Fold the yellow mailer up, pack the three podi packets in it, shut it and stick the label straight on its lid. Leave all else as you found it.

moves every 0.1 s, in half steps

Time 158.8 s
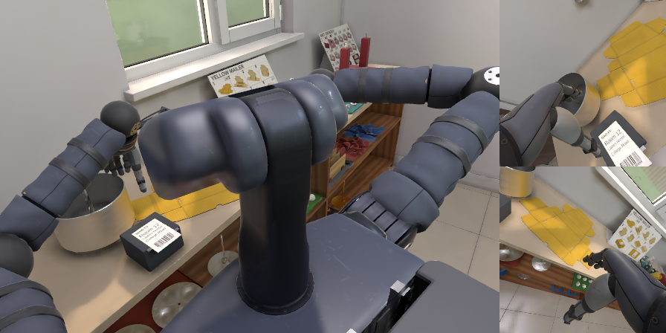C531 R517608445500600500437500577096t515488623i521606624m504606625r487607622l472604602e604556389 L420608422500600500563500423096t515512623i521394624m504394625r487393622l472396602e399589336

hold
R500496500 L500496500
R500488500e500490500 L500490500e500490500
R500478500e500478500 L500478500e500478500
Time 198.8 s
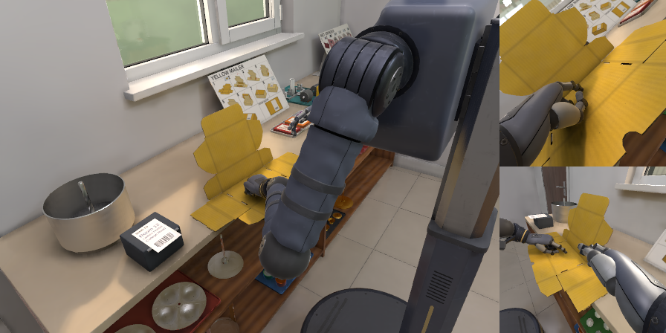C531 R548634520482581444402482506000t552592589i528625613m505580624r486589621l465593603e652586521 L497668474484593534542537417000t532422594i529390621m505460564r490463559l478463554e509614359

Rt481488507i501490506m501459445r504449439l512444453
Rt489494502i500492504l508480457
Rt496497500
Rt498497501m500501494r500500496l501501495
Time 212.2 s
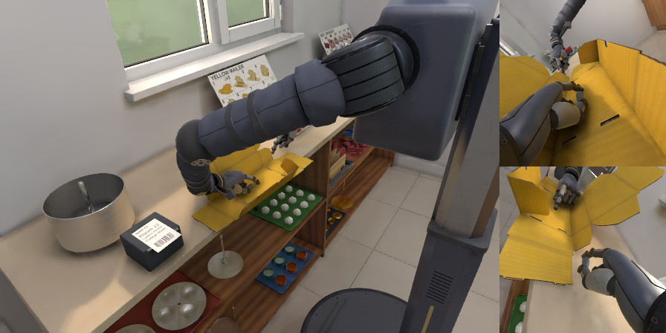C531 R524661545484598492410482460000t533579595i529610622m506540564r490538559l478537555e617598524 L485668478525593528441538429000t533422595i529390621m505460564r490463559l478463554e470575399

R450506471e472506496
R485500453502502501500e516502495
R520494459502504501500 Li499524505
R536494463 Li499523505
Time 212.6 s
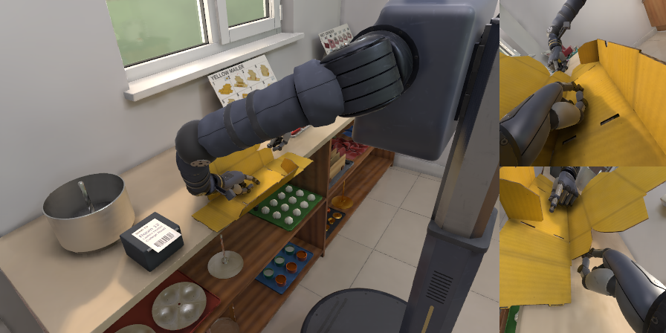C531 R519661539484598493409483462000t533579595i529610622m506540564r490538559l478537555e618598523 L485668478526592529441538429000t533422595i529390622m505460564r490463559l478463554e470575399

R535492460500502500500
R524488447498502499500i501500499 Li499523505
R512486436498504499500
R495488434500504500500
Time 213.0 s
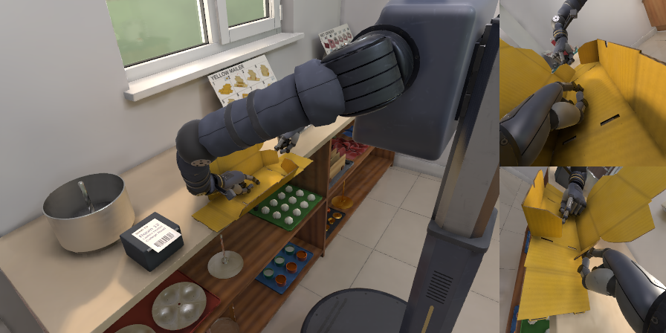C531 R526659526484599494408483464000t533579595i528609621m506540564r490538559l478537555e628597522 L485668478525592529441538429000t533422595i529390622m505460564r490463559l478463554e470575399

R481492438500504500500
R463502446500504500500 Lt500501501
R450510457 Li499523504
R438516476500502500500
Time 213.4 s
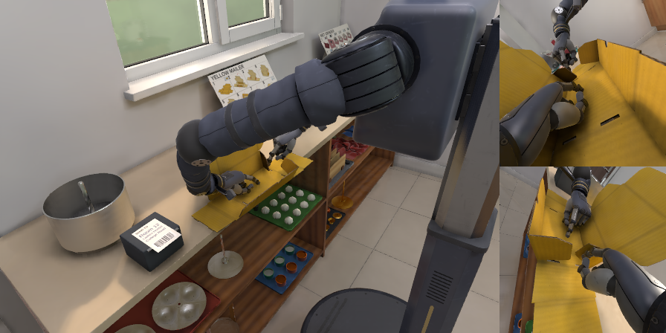C531 R519658514484599495407483467000t533579595i529609621m506540564r490538559l478537555e625601519 L485668478525592529441538429000t533422595i529390622m505460564r490463559l478463554e470575399

R436518493i501502500
R458514498
R484504500i500500501
Ri499500500 Li499523505
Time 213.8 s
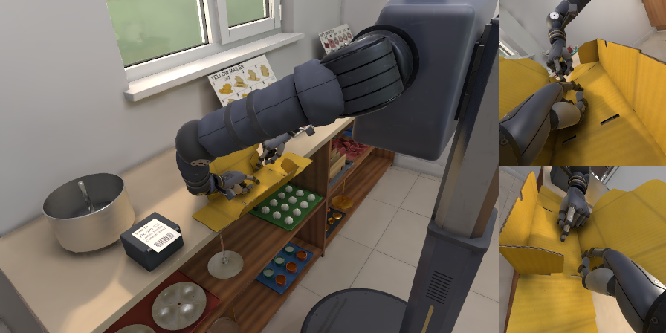C531 R510661513484599495407483467000t533579595i530610621m506540564r490538559l478537555e617604517 L485668478525593528441538429000t533422594i529390621m505460564r490463559l478463554e470575399

hold
Ri499501499
hold
hold
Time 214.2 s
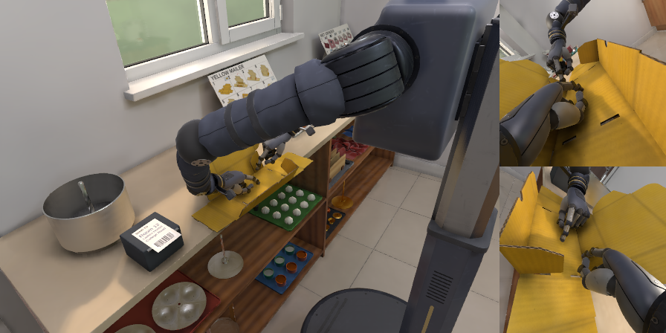C531 R510661513484599495407483467000t533579595i529610621m506540564r490538559l478537555e617604517 L485668478525593528441538429000t533422594i529390621m505460564r490463559l478463554e470575399

Ri499500500
hold
R504502502
R528494504 Li499523506
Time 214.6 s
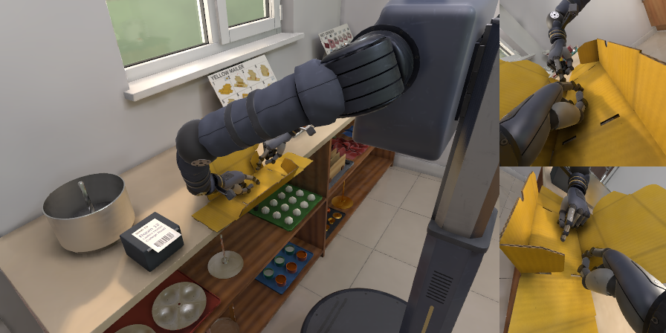C531 R511661513484599495407483467000t533579595i529610621m506540564r490538559l478537555e617604517 L485668478525593528441538429000t533422594i529390621m505460564r490463559l478463554e470575399

R552486505i500500501
R558486520498498499500
R551490537498496499500
R539496546i500499500
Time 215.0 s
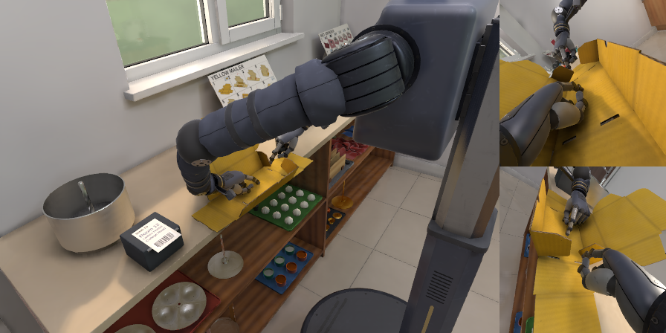C531 R524657518484599494408483466000t533579595i529610622m506540564r490538559l478537555e628599520 L485668478525592528441538429000t533422595i529390621m505460564r490463559l478463554e470575399

R528504549500498500500
R526508548500496500500
R524506547
R515504531
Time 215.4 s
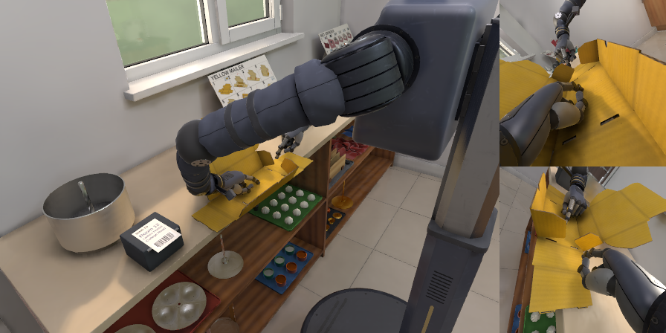C531 R530658528483598494408482464000t533579595i529609622m506540564r490538559l478537555e632596522 L485668478525592528441538429000t533422594i529390621m505460564r490463559l478463554e470575399

Li499523505
hold
hold
Li498523505
R502498501
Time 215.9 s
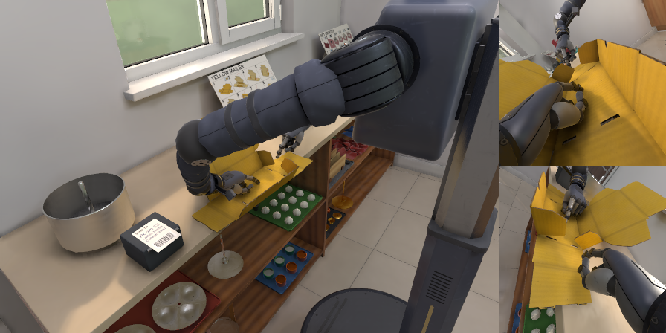C531 R530658529484598494408483464000t533579595i529610622m506540564r490538559l478537555e632596523 L485668478525592529441538429000t533422595i529390622m505460564r490463559l478463554e470575399

R527484505499504506500
R551474507497508514500 Li499523504
R554490493498512521500
R542512477498516529500
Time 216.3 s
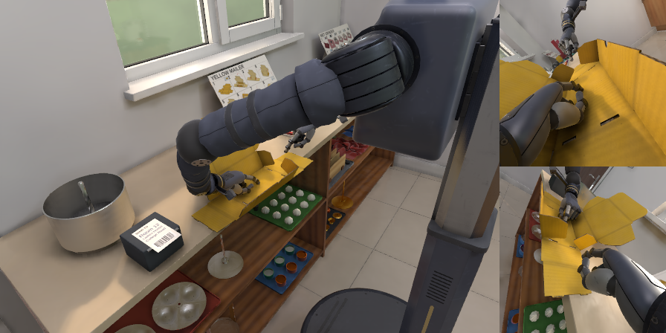C531 R539655528471596494409471471000t533579595i529610622m506540564r490538559l478537555e644592520 L485668478525593528441538429000t533422594i529391621m505460564r490463559l478463554e470575399

R532526470497518530500 L499524490
R530530471497520530500 Li499523505
R531530469497520530500 Li499524505
R534530471497520530500
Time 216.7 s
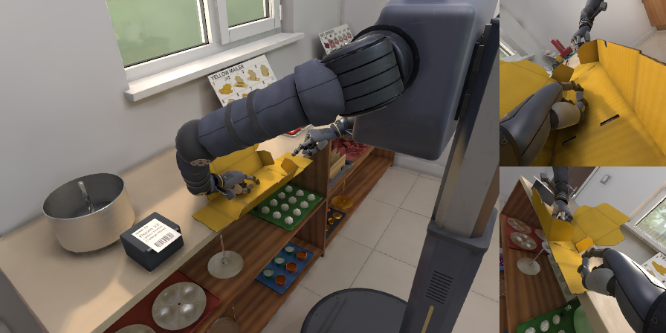C531 R545660522451587498414452483000t533579595i529610622m506540564r490538559l478537555e655600501 L485668478525593528441538429000t533422594i529391621m505460564r490463559l478463554e470575399

R534532471497520530500
R532532470497520530500
R531532469497520530500
R531530469498520529500e471528393
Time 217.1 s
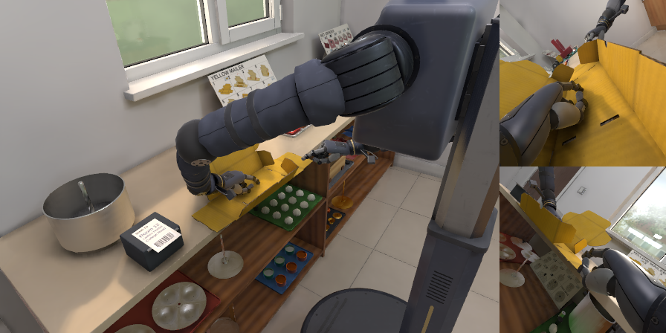C531 R552665516432574505426432497000t533579595i529610622m506540564r490538559l478537555e654611471 L485668478525593528441538429000t533422595i529391621m505460564r490463559l478463554e470575399

R529530468498520529500e466522411
R529532468497520530500e459520425
R528532470499518531500
R524528472498518529500 Li499524506
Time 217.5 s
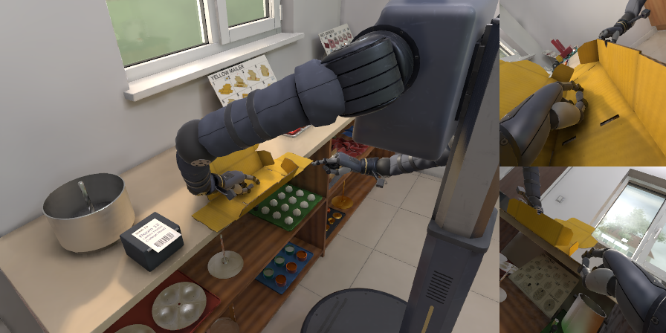C531 R559672508417554517447416509000t533579595i529610622m506540564r490538559l478537555e646615454 L485668478525593528441538429000t533422595i529391621m505460564r490463559l478463554e470575399

R514516483498512517500
hold
R497502501
hold
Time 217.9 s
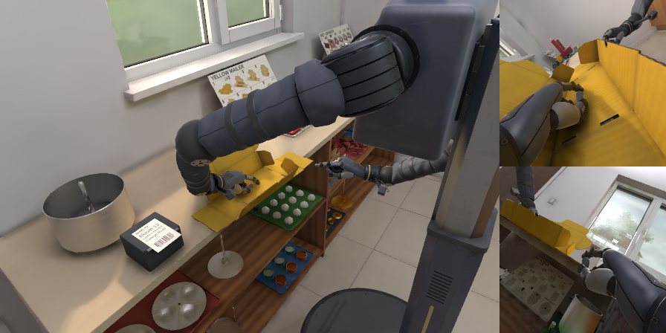C531 R561673507415550519452413511000t533579595i529610622m506540564r490538559l478537555e642616451 L485668478525593528441538429000t533422595i529390622m505460564r490463559l478463554e470575399

hold
Rt500493507i499500500m500499504 Lt500501502i499524505
Rt497473523i498499501m499499521r500500501
Rt490436532i496497503m500526553r500500502l501501501
Rt487424523i496494503m501559556r500501505l501501503
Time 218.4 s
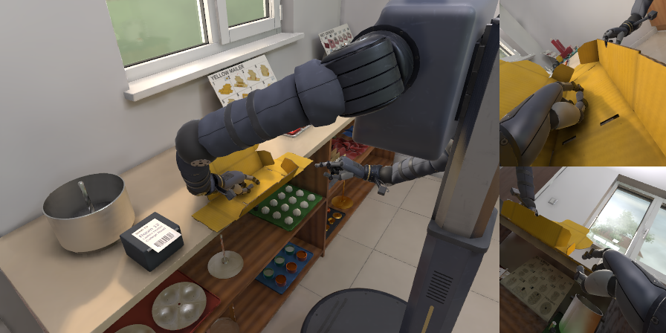C531 R560673507416550519451413511004t530555617i527609622m505539587r490538559l478537555e642616451 L485668478525592528441538429000t533422595i529390622m505460564r490463559l478463554e470575399

Rt487441509i497497502m501559539
Rt490462496m501541511l501500502 Lt500501501
Rm500520500r500500502l500500501 L499526493
Rr500501502l500500501
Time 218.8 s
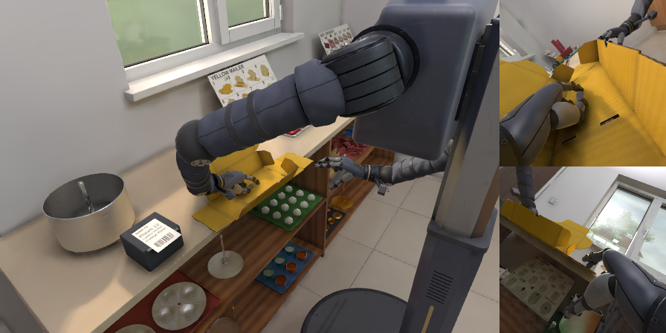C531 R560673507416550519451413511096t516491624i524606624m506600626r490539564l479538558e642616451 L485668478525592528441538429000t533422595i529390622m505460564r490463559l478463554e470575399

hold
R495516504l501501501
R487552511r500501501
R475566521l500501501 Lt500501500
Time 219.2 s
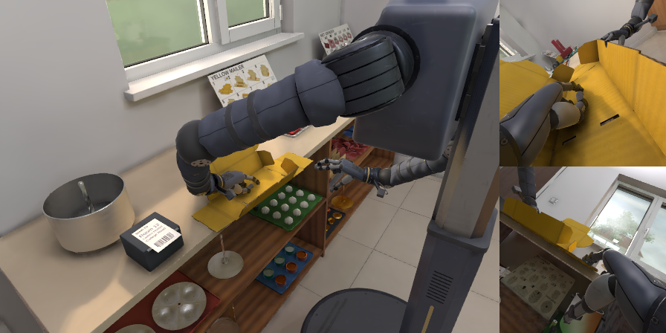C531 R560678508415550519451413511096t515488623i524606624m506606626r490540565l479539559e638618454 L485668478525592529441538429000t533422595i529390622m505460564r490463559l478463554e470575399

R462544532 Li499524504
R456516540
R454504543
R462502536e476506535
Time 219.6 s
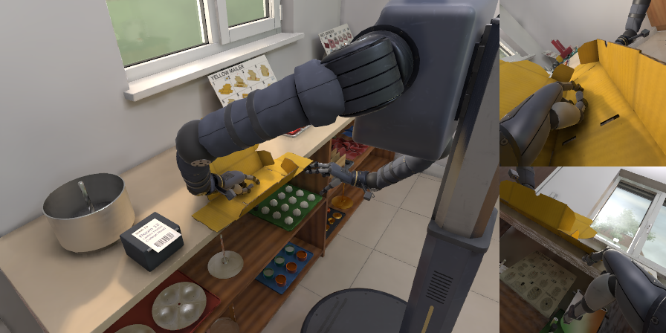C531 R551684516415550519452413511096t515488623i524606624m506606626r490540566l478539559e628621464 L485668478525592528441538429000t533422594i529391621m505460564r490463559l478463554e470575399

R478500520
Li499524505
hold
hold
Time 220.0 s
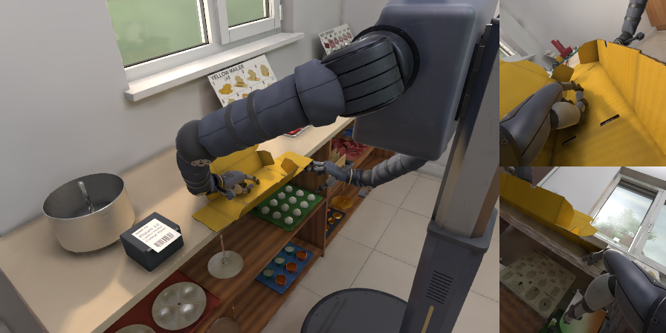C531 R548684518415550519451413511096t515488623i524606624m506606626r490540566l478539559e626622467 L485668478525592528441538429000t533422594i529391621m505460564r490463559l478463554e470575399

R498466504t500506501i500494501m500494499
R498432504501498498500t500511501i500488501m500489499 Lt500501502
R496422503499492488500t500511501i500486501m500489500 L499524490
R494428503495486479500t499513500i500488500m500488500e581474505 Li499525505
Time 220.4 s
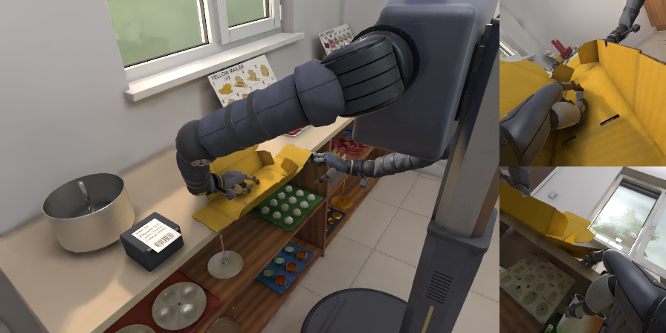C531 R548672518417554517447416510083t515498624i524594626m506596625r490540566l478539559e636619461 L485668478525592528441538429000t533422595i529391621m505460564r490463559l478463554e470575399

R492432502494480477500t500512500i500489500m500488500e585468537
R490434501494478477500t500512500i500489500m500488500e577464560 Li499525506
R483440498498476478500t500513500i500489500m500488500e560464578
R479446493499472481500t500504500i500499500m500499500
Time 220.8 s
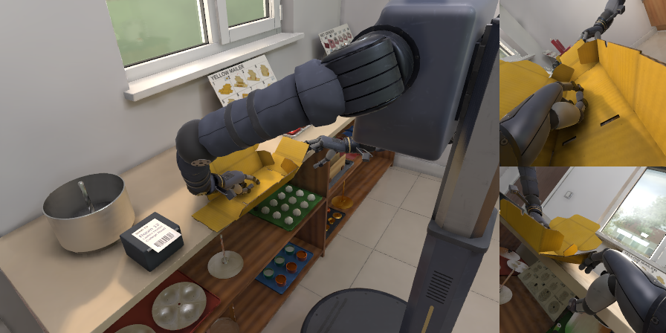C531 R546659518427568502432427503054t515512624i524580626m506581625r490540566l478539559e652612473 L485668478525593528441538429000t533422595i529391622m505460564r490463559l478463554e470575399

R476448494500470484500t501514499i500495500m500494499r500500498l501500498 Li499524505
R476450494501468485500t502525495i499489498m500489497r500500497l501500497
R473458490501468485500t502533492i499483497m500483496
R470462488501470485500t502526492i499485497m500484496r500500497l501500497
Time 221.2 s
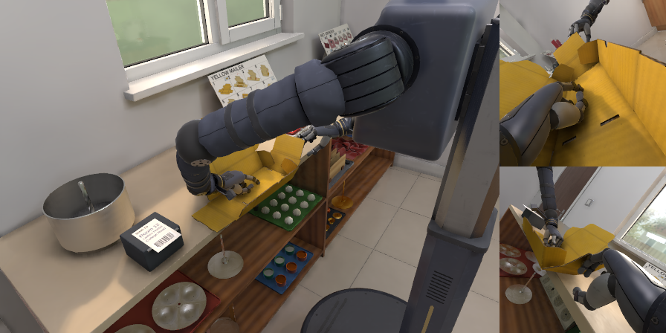C531 R542648515437577486425436485019t517535621i523568624m506570623r490540563l479539557e656603495 L485668478525592529441538429000t533422595i529391622m505460564r490463559l478463554e470575399

R467466489502470483500t498483503i501507501m500505502r500500502l500500502 Lt500501500
R465468488502468483500i502514503e464464587
R462470486503468486500t498475506i501513502m500514504r500500502e455472575 Li499523505
R458474484506468485500i501506501m500506502r500500502l500500502
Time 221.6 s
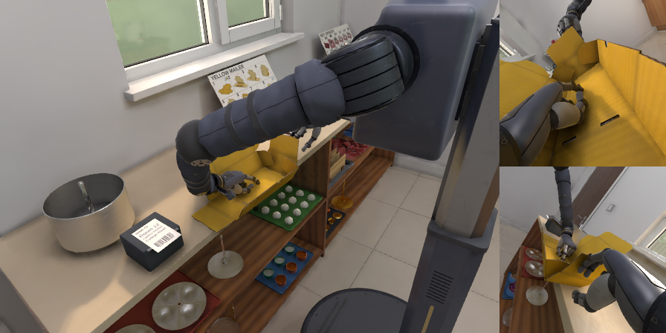C531 R535641512451584475424445466038t515521624i524575626m506574625r490540565l479539559e649596513 L485668478525592529441538429000t533422594i529391622m505460564r490463559l478463554e470575399

R456476481508470486500i500503500m500501501l500500501
R456478481508472486500i500501500
R473486487505482491500i500499500
R489496499i500498500
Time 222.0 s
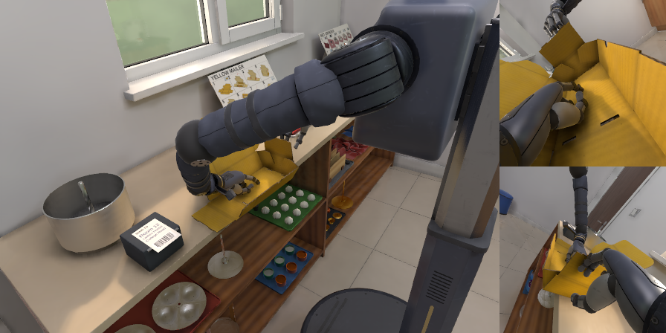C531 R528637508465589471427455448042t515519624i524577626m506575626r490540566l479539560e637594522 L485668478526592529441538429000t533422594i529390622m505460564r490463559l478463554e470575399

hold
Rm501501499
hold
R499500502497502501500t500495500i500505500m501506499
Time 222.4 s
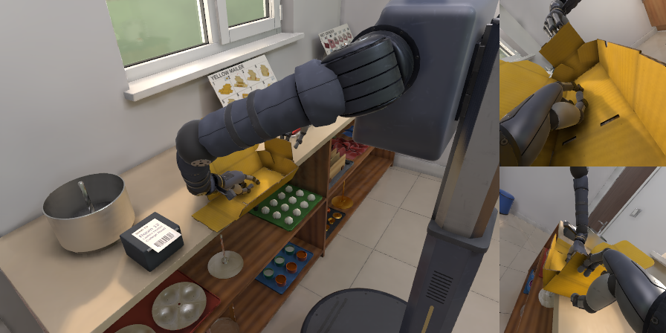C531 R528637508465589471427455448041t515519624i524575626m506574625r490540566l479539560e637594522 L485668478525592529441538429000t533422594i529391622m505460564r490463559l478463554e470575399

R516498509494514506500t500487500i500513500m500517500 Li499522505
R533496518494526511500t500479500i500521500m500526500
R539490521497530505500t500477500i500522500m500535498
R534482516502528496500t500481499i499517499m500527497
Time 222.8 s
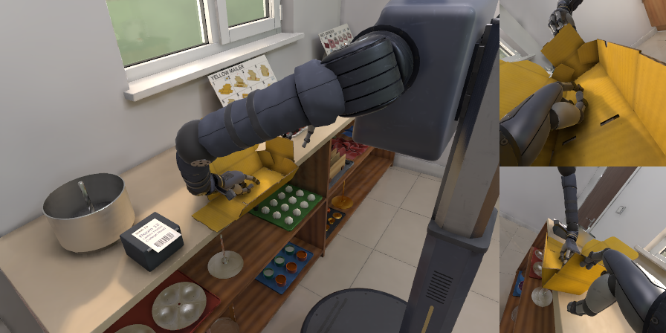C531 R534635511456586475422450462083t515499625i524595626m507600625r490540566l479539560e647592519 L485668478525592529441538429000t533422594i529391622m505460564r490463559l478463554e470575399

R523476508507524488500t500489498i499511498m500509499
R515472501509522480500i500509497m499496502 Li499522504
R509472496508520477500i500507497 Lt500500501
R505474491508520477500
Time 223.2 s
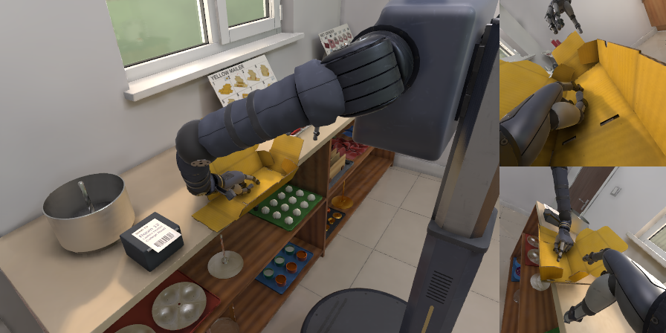C531 R538631512463592486412460472096t515489623i523607624m506609625r490540566l479539560e653577526 L485668478525592529441538429000t533422594i529390621m505460564r490463559l478463554e470575399

R498482487507524479500t500499500i500499500m500498500
R489490483506526481500i501499500
R478502477504530484500 Li499523505
R470510472501532485500
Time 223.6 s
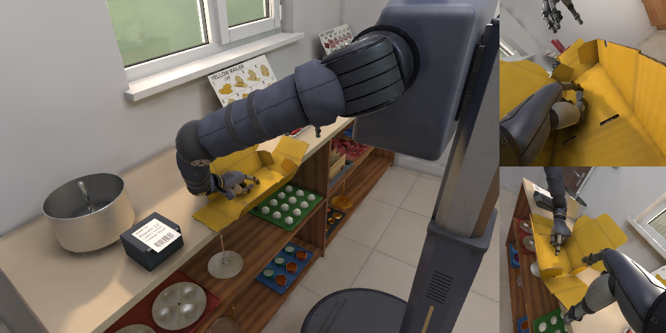C531 R538628508477597497403477490096t515487623i524602625m506606625r490540566l479539560e651583524 L485668478525593528441538429000t533422594i529390621m505460564r490463559l478463554e470575399

R464514469500532487500
R463516468500532487500
R463516464500532487500
R466514466502528488500 Lt500501501i499523506
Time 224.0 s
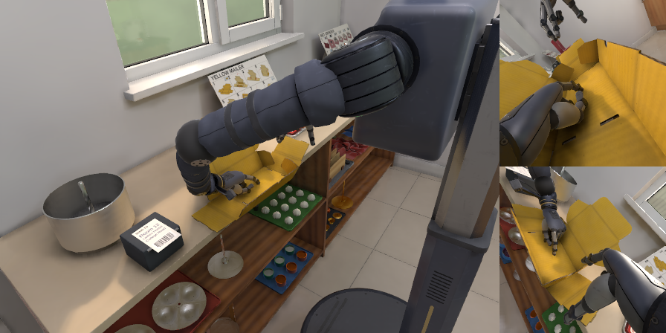C531 R531631501486599501402486514096t515488623i524602626m506606625r490540566l479539560e638602513 L485668478525593528441538429000t533422594i529390621m505460564r490463559l478463554e470575399

R479508480502518492500
R491504495
Lt500502502
hold
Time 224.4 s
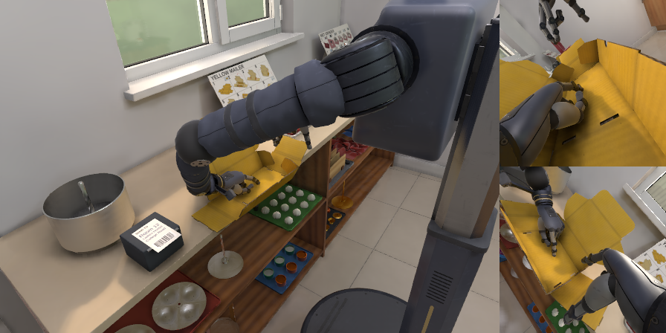C531 R528632498490599503403490522096t515488623i524602626m506606625r490540566l479539560e632607508 L485668478525592528441538429000t533421594i529390621m505460564r490463559l478463554e470575399

R496504495500502500500
R477512467502512496500
R461522438506524494500
R455532428507530492500
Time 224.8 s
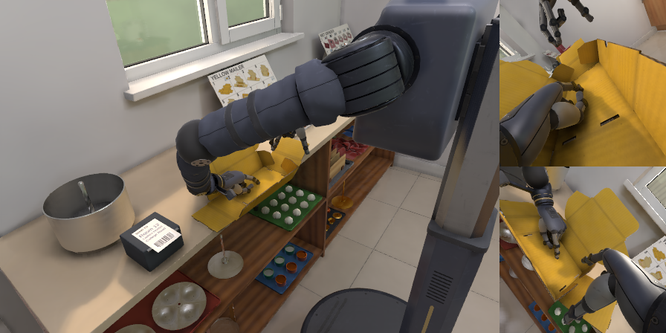C531 R524634491492600505405491531096t515488623i524602626m506606625r490540566l479539560e625614500 L485668478525592528441538429000t533422595i529390622m505460564r490463559l478463554e470575399

R460544435506532494500
R473562458505530498500
R485576478504524502500 Li499524505
R493578492501516503500
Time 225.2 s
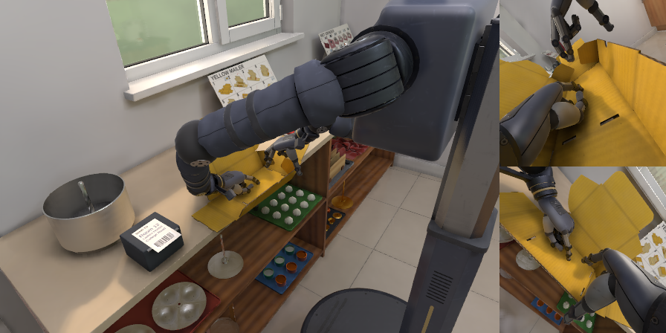C531 R518647481496599510414492551096t515488623i524602626m506606625r490540566l479539560e617621484 L485668478525592528441538429000t533422595i529390621m505460564r490463559l478463554e470575399

R494572499500508500500
R489554508496502495500e492500502 Lt501501501
R480532516493500492500
R472512526492500489500 Li499523504
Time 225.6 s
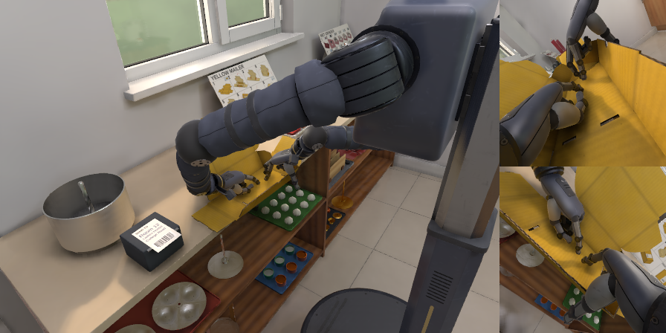C531 R516659483499600508416495554096t515488623i524602626m506606625r490540566l479539560e616621482 L485668478525592528441538429000t533422595i529390622m505460564r490463559l478463554e470575399

R469502529492500489500
R478516520496500491500 Lt500501501
R489530508
R497526501
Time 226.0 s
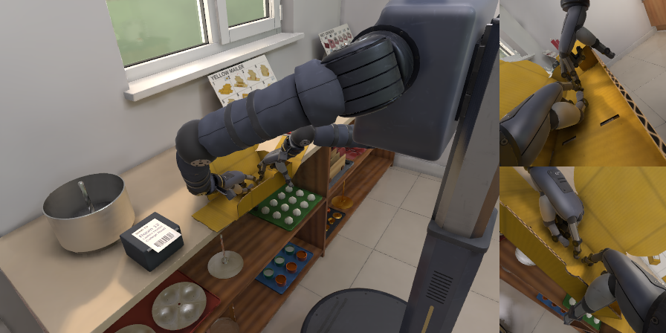C531 R512660486504600505416500554096t515487623i524601626m505604624r490540566l479539560e610621484 L485668478525593528441538429000t533422595i529391621m505460564r490463559l478463554e470575399

Rt500501500i500505498m501503501 Li499523505
Ri500506498 Li500523505
Ri500506498m502503502 L496526491
Ri501507498 Lt499501500
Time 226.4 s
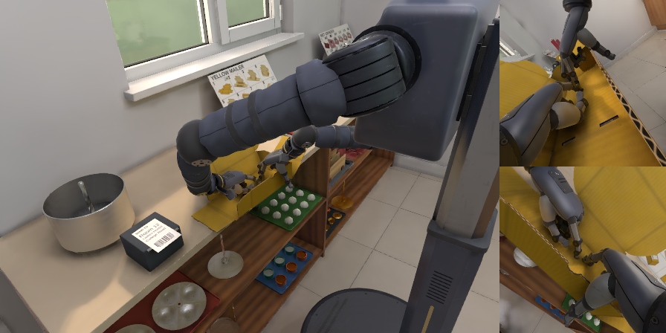C531 R512661486502600506416498554096t515487622i523606624m505604624r490540566l479539560e611621484 L485668478525593528441538429000t533422595i528391621m505460564r490463559l478463554e470575399

Rt501502501i500503499m502504502
Ri500499500 L497520494t499501501
Rm502505501 L499498497
Rm502506501 L495480493t500500501
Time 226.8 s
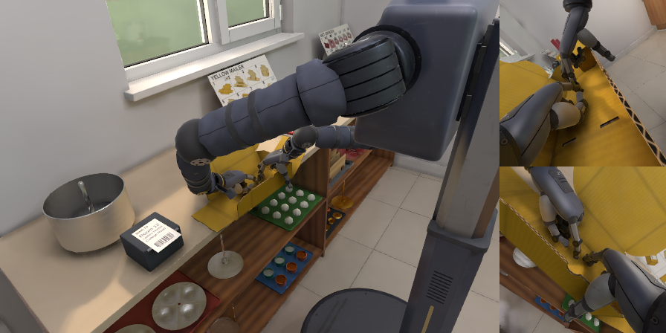C531 R512660486502600507416498554096t516489623i524606624m506604625r490540566l479539560e611621484 L486667478524593528440537429000t532423595i528396623m505460564r490463559l478463554e469574399

L469482465494498506500t500499500i500519504
Rm502507501 L445490438494492506500t501499499i499513502
Rt499499500m502508501 L434494428494492506500i500505501
L434494428494492503500i500500501
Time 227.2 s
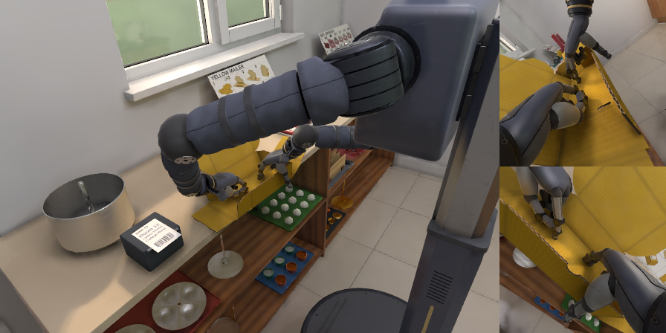C531 R512660486502600507416498554096t516489623i524606624m506609625r490540566l479539560e611621484 L476663466519595526442532425000t533423596i528413627m505460564r490463559l478463554e464567388

R502522501m502504500 L435494431495490502500t500499499i500497500
Ri500499501m502494502 L433492434495488502500i501486497
R505518498495500493500m501493502 L425494446494486503500i501484496
Ri500498501m501490502 L415496463493482505500i500486496e498496474
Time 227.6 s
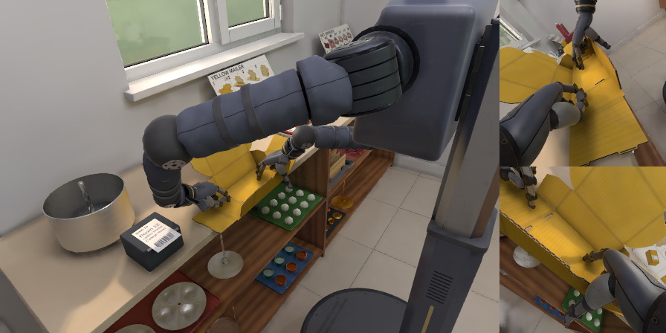C531 R511661486502600506416498554096t515488623i524607624m507617624r490540566l479539560e611621484 L461662452515596523449528419000t533422595i529401625m505460564r490463559l478463554e462563378

Rm501487503 L408500489491478504500i499490497e503508495
R504516500i500498501m501486503 L408502514489476503500i499494498e506510523
Rm500484503 L416502534488476505500
Rm500482503 L435502544490478506500
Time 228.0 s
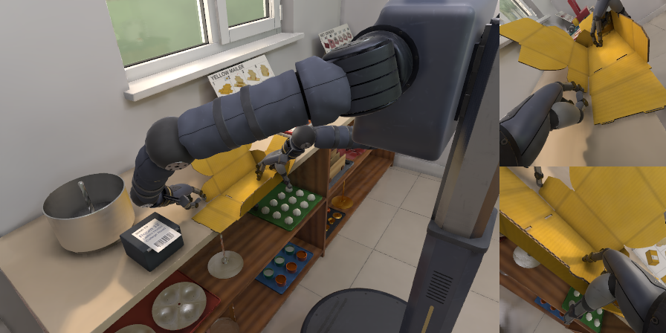C531 R511661487502600506416498554096t515488623i524606624m507615624r490540566l479539560e611621484 L441661453509598518463520409000t533422595i530390621m505460564r490463559l478463554e463565382

Rm500482503 L483504548495486504500
R508518498m500481503 L531506539
Ri500499500m500480503 L545498509499498502500
Rt501500500m500480503 L542492477
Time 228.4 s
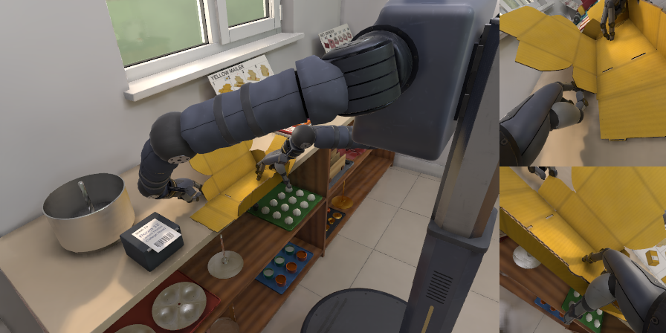C531 R511661487501600506416498554096t515488623i524605625m507612624r490540566l479539560e611621484 L443662460506599516469517407000t533422595i528390622m505460564r490463559l478463554e463564385

Rm499479503 L541490466500498500500
Ri500502500m499481503 L545490467501498498500i501500500
Ri501503499m499482503 L556486480501496498500
Ri501504499 L566482495500496500500
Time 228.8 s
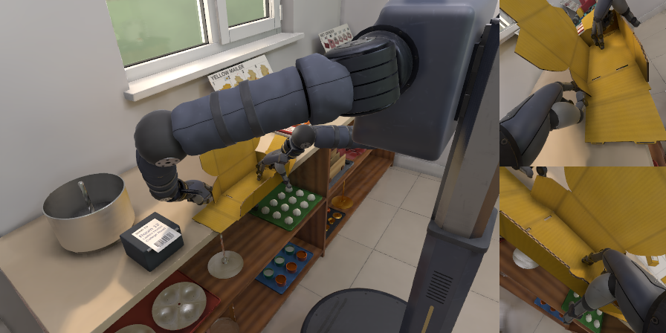C531 R511661487501600506416497554096t516487623i523603625m507606624r490540566l479539560e611621484 L454659453505599516471517406000t533422595i528391622m505460564r490463559l478463554e461559373

Ri501503499 L569484512500496500500
Rt499501499 L563490527500496500500
Rm500485503 L551500541i502497499
L538510552500498500500
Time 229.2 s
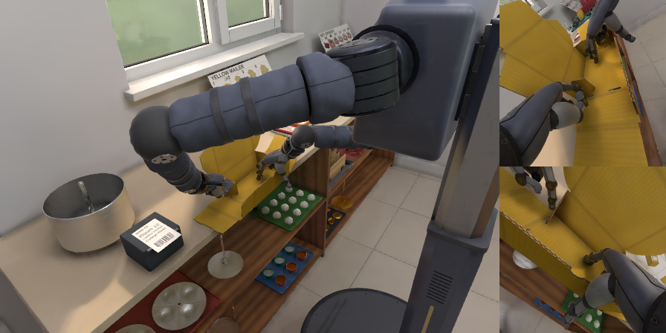C531 R511661487501600507416497554096t515487622i524605624m506605625r490540566l479539560e611621484 L466657456504599517474517405000t533422595i528392622m505460564r490463559l478463554e461557373

Rt500500499 L519520562
Rt500497499i500501500m500485503 L502522563i501497499
Rt500496499 L497514539i500498499
Rm500486503 L498506512i500498499
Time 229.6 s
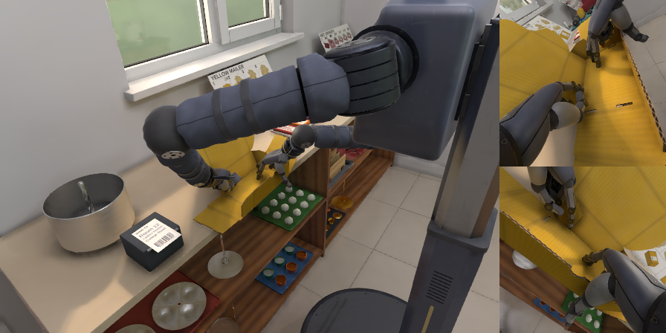C531 R511660487501600507416497554096t515485621i524606624m507605625r490540566l479539560e611621484 L470660469504599516474517405000t533422595i530389621m505460564r490463559l478463554e462561384

hold
Li499500499
Rm500487503
Rm500487502 Li498501500
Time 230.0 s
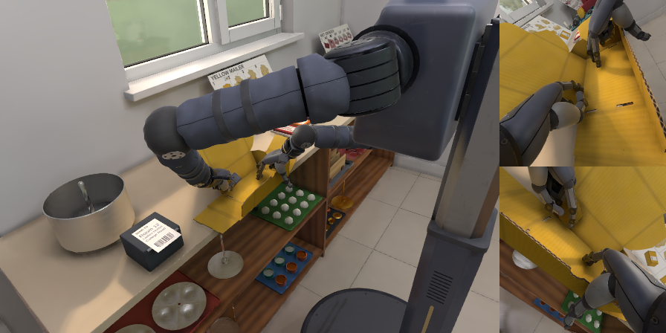C531 R511660487501600507416497554096t515483620i524606624m507605626r490540566l479539560e611621484 L469660469504599517475517405000t533422595i530389620m505460564r490463559l478463554e462561384

hold
Li499499500
Rm499488502 Li499501501
L498498495
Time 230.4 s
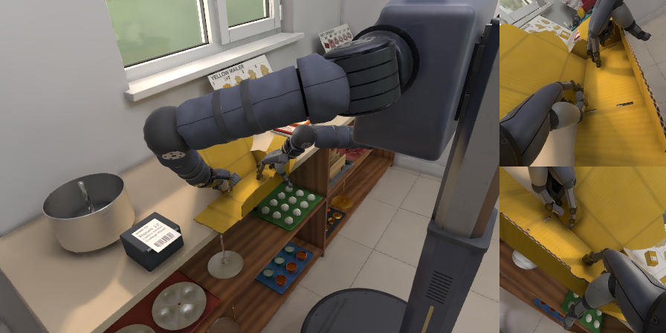C531 R511660487501600507416497554096t515483620i524606624m506605626r490540566l479539560e611621484 L469660469504599517475517405000t533422595i529389620m505460564r490463559l478463554e462561383

L500490470
Rm500489502 L496482448
L482482440
L465490447501502498500
